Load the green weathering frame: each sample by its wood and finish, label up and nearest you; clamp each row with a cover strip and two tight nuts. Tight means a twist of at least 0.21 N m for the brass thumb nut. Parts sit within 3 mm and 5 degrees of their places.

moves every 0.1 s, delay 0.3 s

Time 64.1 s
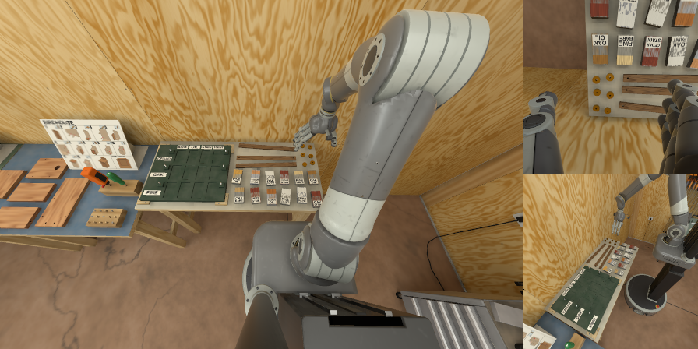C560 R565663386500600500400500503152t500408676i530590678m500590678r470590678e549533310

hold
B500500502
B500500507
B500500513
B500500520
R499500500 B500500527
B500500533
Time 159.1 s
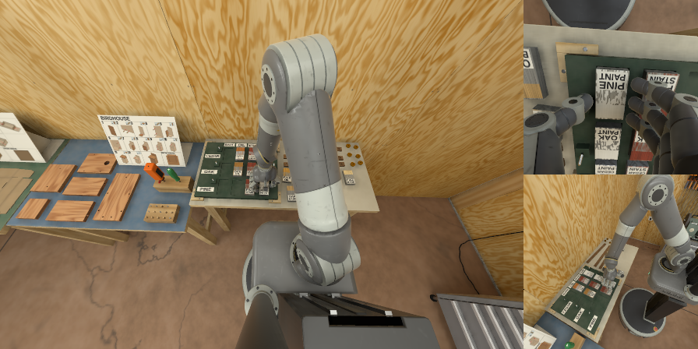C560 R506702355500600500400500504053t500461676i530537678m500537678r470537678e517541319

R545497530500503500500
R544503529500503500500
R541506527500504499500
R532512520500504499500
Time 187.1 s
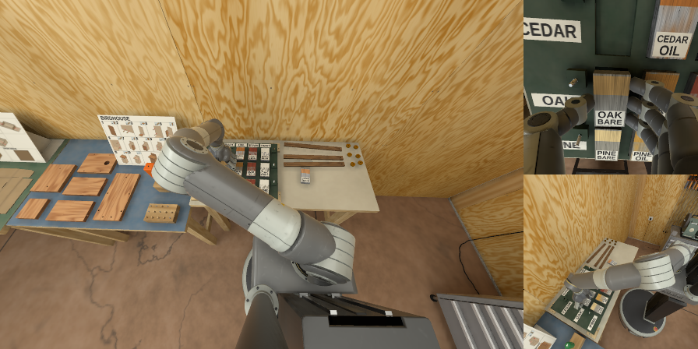C560 R450707383500600500600500495045t500465676i530533678m500533678r470534678e459581303

R501504500
R501503500
hold
hold
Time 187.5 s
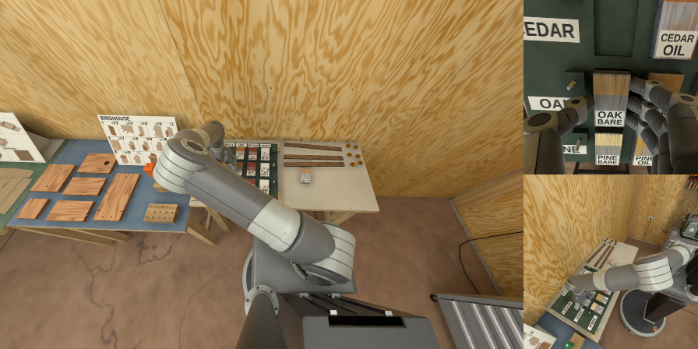C560 R450709383500600500600500495045t500465676i530533678m500533678r470534678e459582303

R500500500
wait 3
Rt500507498i500496499m500496499r500496499
R500501500t500501500i500499500m500499500r500499500
Rt500499500i500501500m500501500r500501500
Rt500498500i500503500m500503500r500503500
Rt500497500i500503500m500504500r500504500
Ri500503500m500503500
hold
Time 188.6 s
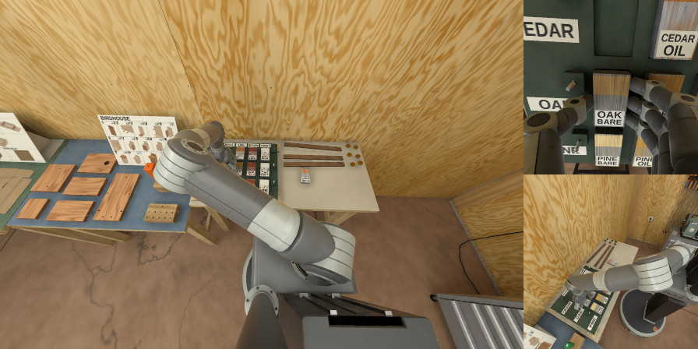C560 R449709383500600500600500495048t500463676i530534678m500535678r470535678e459582304

Ri500502500r500502500
Ri500502500m500502500r500502500
hold
R501499499r500502500
R501494499
R502487500r500500501
R505478500m500499500r500499500
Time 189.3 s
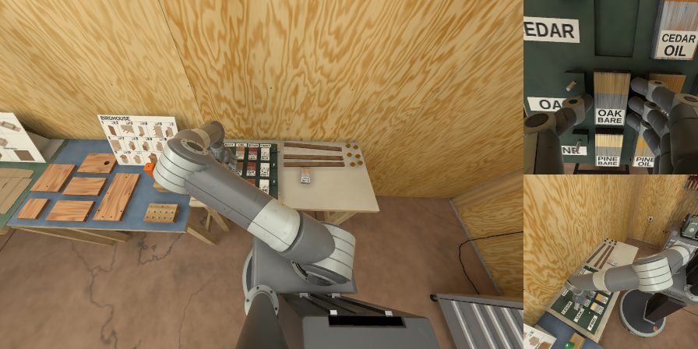C560 R449709383500600500600500495054t500461676i530537678m500538678r470538678e459582303

R514474499
R531477498500501500500
R545484497
R553492496
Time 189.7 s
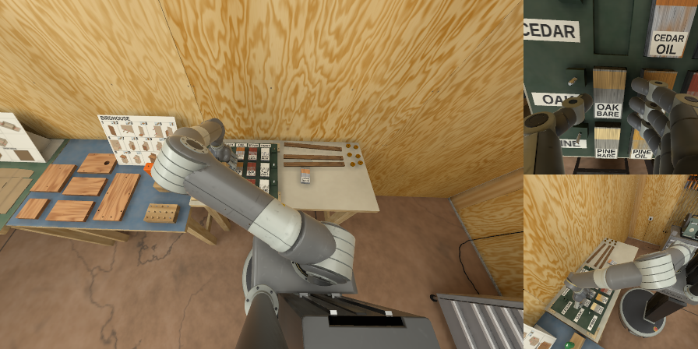C560 R451702383500600500600500495054t500461676i530538678m500538678r470538678e461576301

R555497496
R555500496499501499500e516487511
R555500496e515489511
R555500496500501500500
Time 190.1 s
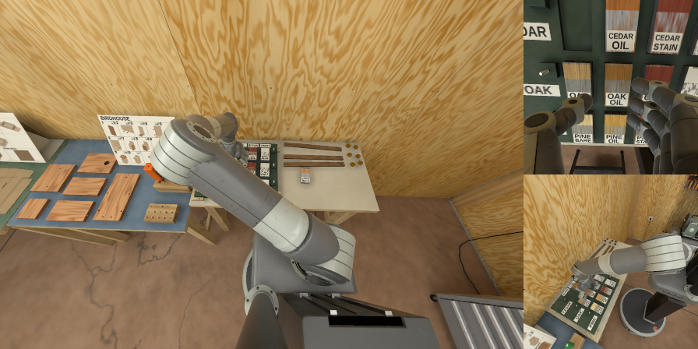C560 R474696381500600500600501494053t500461676i530538678m500537678r470538678e469565304

R555500496500501500500
R555500495
R555500495500501499500
R555499496
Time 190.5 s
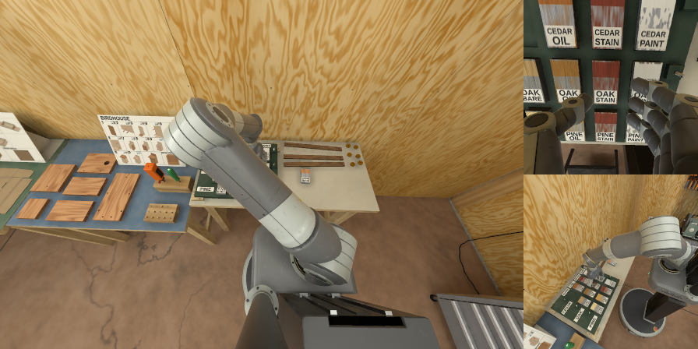C560 R496697379499600500600501493053t500461676i530538678m500537678r470538678e478559310

R555500496500502499500
R555500496e524497519
R555500496e525498519
R555500495500501500500e528498519
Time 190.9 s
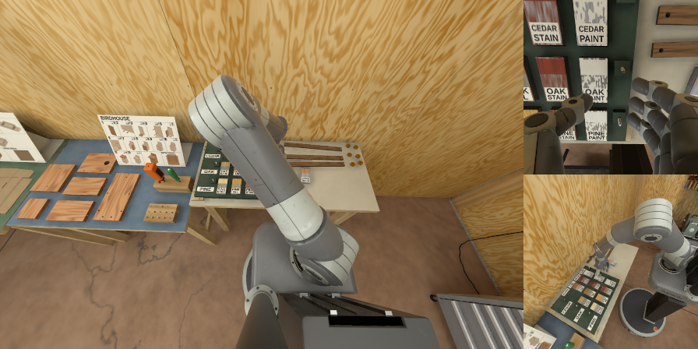C560 R523697376500600500600500491053t500461676i530538678m500537678r470538678e489555318

R554501496
R553503496
R547507496499501499500
R535513497
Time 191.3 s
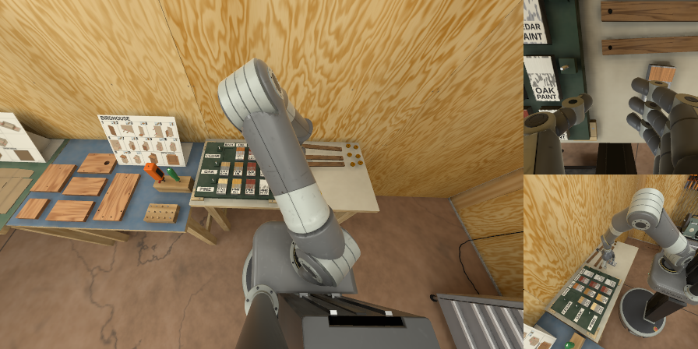C560 R544697374500600500599500490053t500461676i530538678m500537678r470538678e502554326

R521516499500501500500
R509515499
R503510499
hold
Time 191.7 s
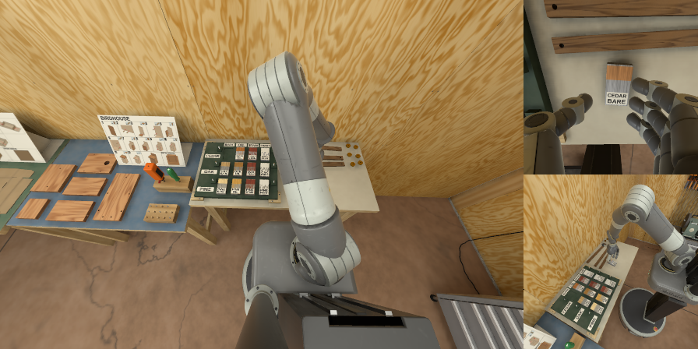C560 R562701373500600499599500489053t500461676i530538678m500537678r470538678e512558334

R499501500
hold
hold
R500504500
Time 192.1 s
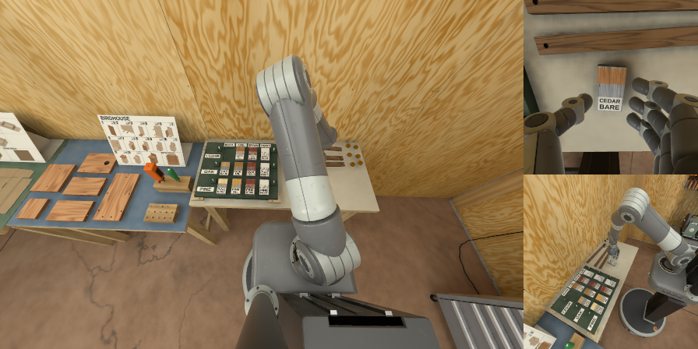C560 R564705372500600500599500488053t500461676i530538678m500537678r470538678e513559336

R500509500
R500514501500501500500
R500516500
R500515500
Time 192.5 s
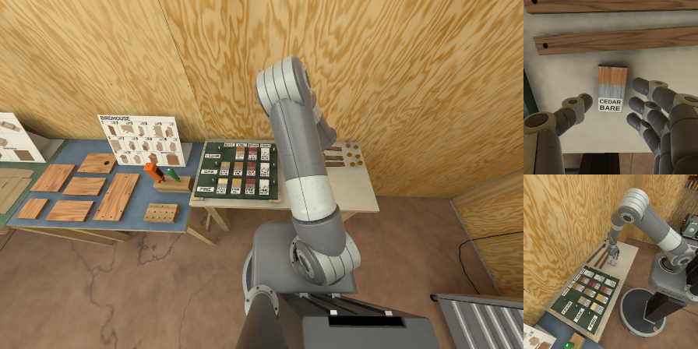C560 R563707373500600500599500488053t500461676i530538678m500537678r470538678e513560337

R500512500
R500509500
R500505500
R500502500
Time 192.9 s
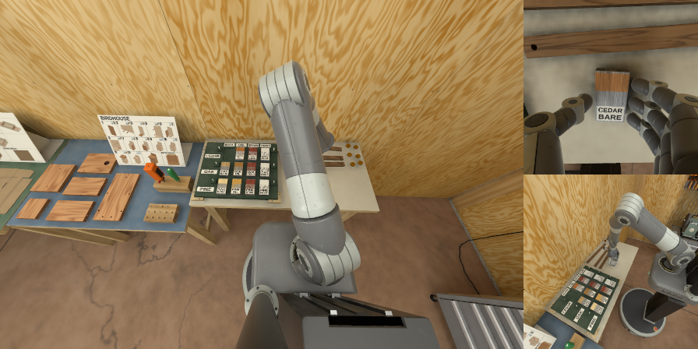C560 R563714372500600499599500487053t500461676i530538678m500537678r470538678e514565341

hold
hold
Rt500505500i500496500m500496500r500495500
hold
Ri500496500m500496500
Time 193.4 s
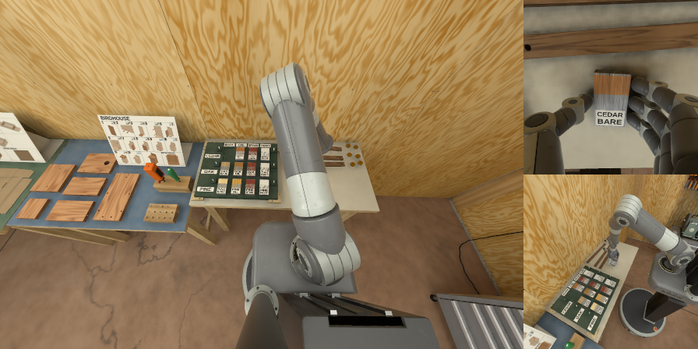C560 R563715373500600500599500487053t500461676i530538678m500537678r470538678e515566341

Rt500504499i500499500m500499500r500499500
Rt500513497i500494499m500494499r500494499
Rt500522493i500490497m500489497r500489497
R500498500t500522493i500489497
R500495500t500520494i500488498m500488497r500487497
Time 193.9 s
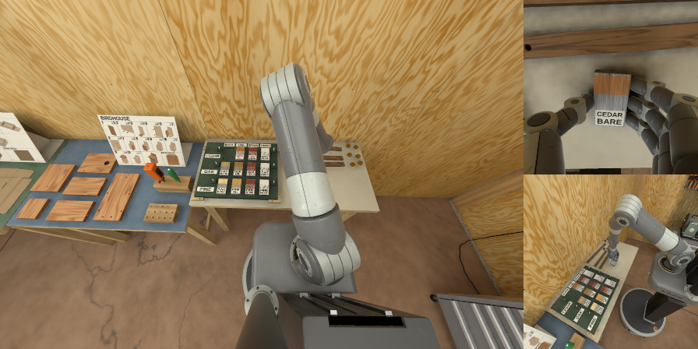C560 R563715373500600500599500487047t500464676i530535678m500535678r470534678e515565341

R500487500t500518495i500489498m500489498r500489498
R500478500t500517495i500490498
R494470502t500516496i500491498m500490498r500490498
R483466505t500515496m500491498e479482477
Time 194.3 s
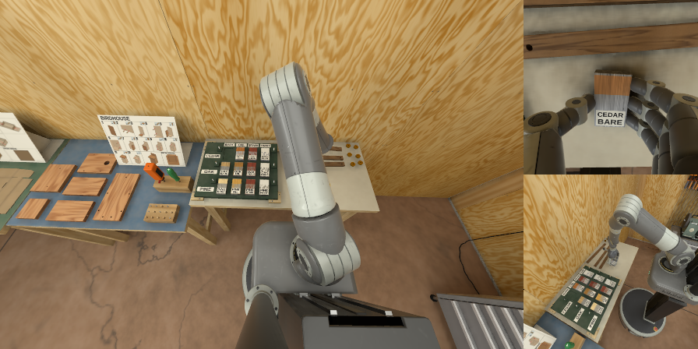C560 R563713372500600500599500487044t500466675i530534678m500534678r470534678e514564340

R470471509500499500500r500491498
R457482513t500514496i500492498
R450492517
R448498517499499499500m500492498
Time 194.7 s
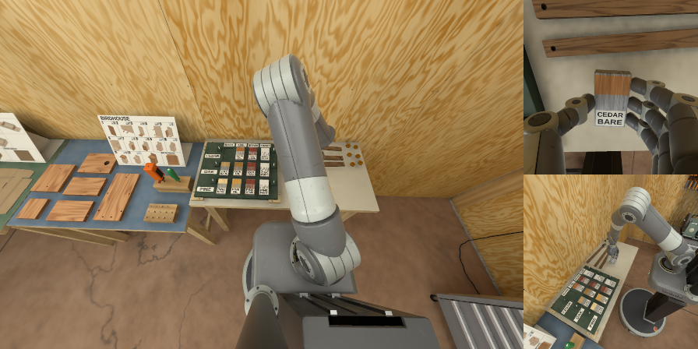C560 R556699375500600501599500488045t500466675i530534678m500534678r470534678e507556331

R447500517t500514497i500492499
R447500517500499500500
R448500517500499501500
R448500517500499501500e475512490
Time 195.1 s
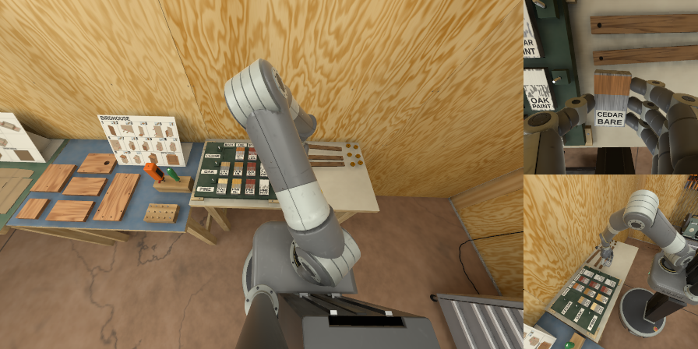C560 R537696381501600500599499489045t500466675i530534678m500534678r470534678e493558324

R448500516e475514490
R447500517501498500500t500513497i500493499m500493499r500493499
R448500517t500512497
R449500517500499501500i500494499
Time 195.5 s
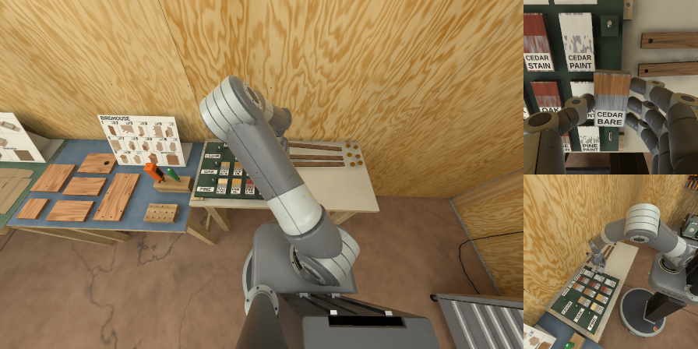C560 R511697390501600499600499490045t500466676i530534678m500534678r470533678e482564320

R448500517
R448500516500499501500t500511497
R448500516m500494499r500494499
R448500517501499500500t500510498
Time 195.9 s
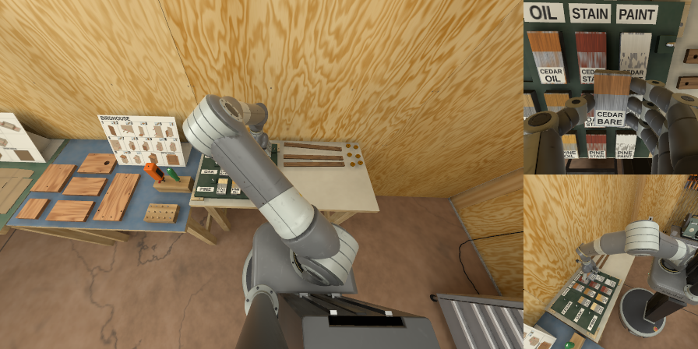C560 R488697398500600499600499492045t500465676i530534678m500534678r470534678e474571318

R449502517e487526502
R450505516500499501500e490528505
R459510513i500495499e494527508
R472516510501499501500
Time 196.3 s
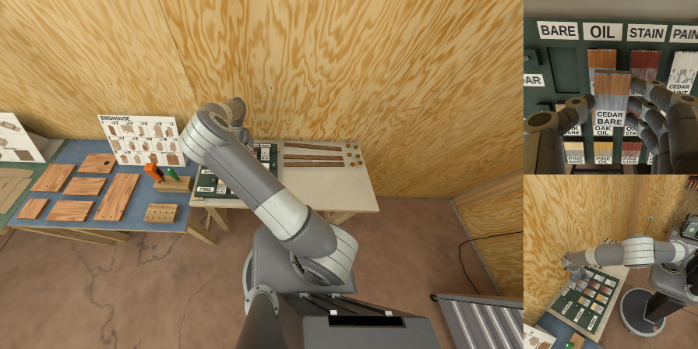C560 R467697405501600500600499493045t500465676i530534678m500534678r470534678e468582319

R485518506501499501500
R495515502501499501500
R500509501
R501503500
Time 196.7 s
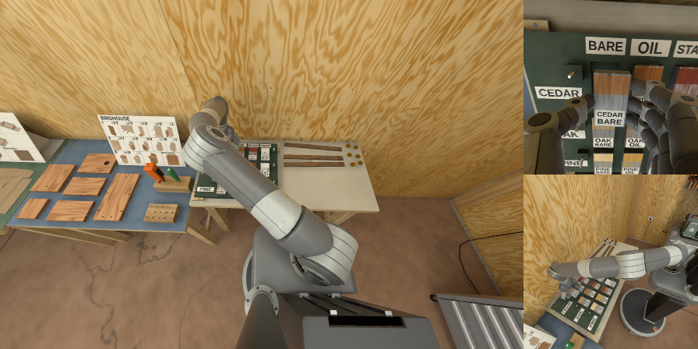C560 R451702410501600499600499494045t500465676i530534678m500534678r470534678e466593322

Rt500509498m500495499
hold
hold
R501502500
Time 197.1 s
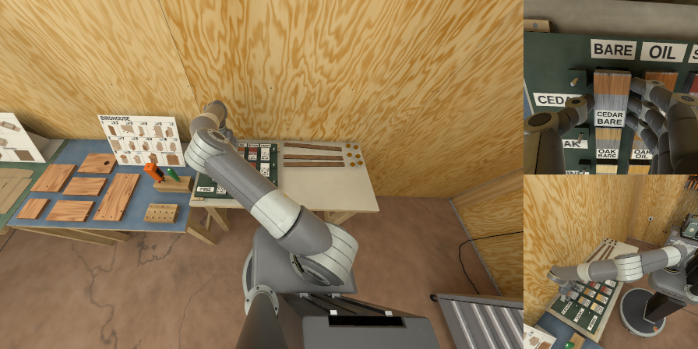C560 R451706410500600500600500495045t500465676i530534678m500534678r470534678e466594322

R500504500
R500505500
R500505500
R501505499
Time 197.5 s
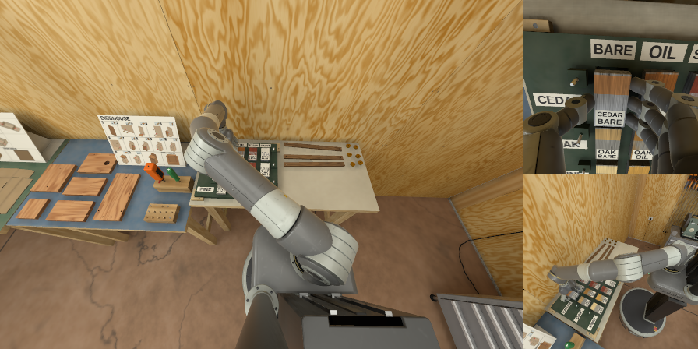C560 R451706410500600500600500495046t500465676i530534678m500534678r470534678e466595322

R501504500
R500503500500499500500
R500503500
hold
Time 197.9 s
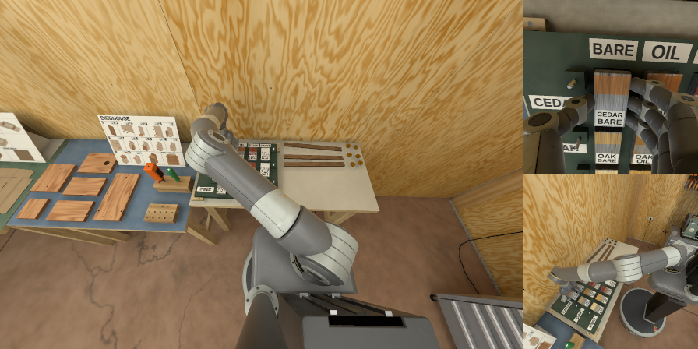C560 R451709410500600500600500495046t500465676i530534678m500534678r470534678e466596323

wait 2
Rt500505499i500497499m500497499r500497499
Rt500501500i500499500m500499500r500500501
Rt500498500i500502500m500502500r500502500
Rt500497500i500503500m500503500r500503500
Rt500497500i500504500m500504500r500504500
